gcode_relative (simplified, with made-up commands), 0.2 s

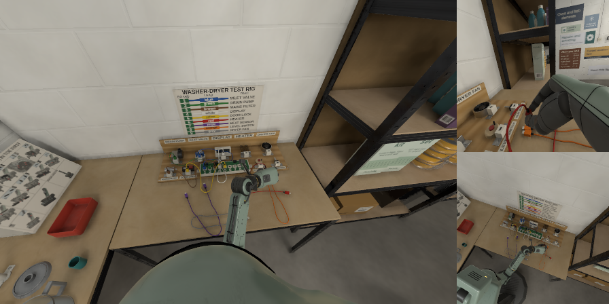R 530 -367 961, 62 -34 -71, -29 -94 19, 2, tips 20 42 148, 21 70 149, 8 54 76, -14 52 67. Base. Head -17 46. Camera 107 -24 1627, 67 -20 -72, -29 -96 0

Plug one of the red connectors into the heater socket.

G91 G1 X56.0 Y-0.6 Z6.5 A4.2 B-5.1 C-0.2 S0.0
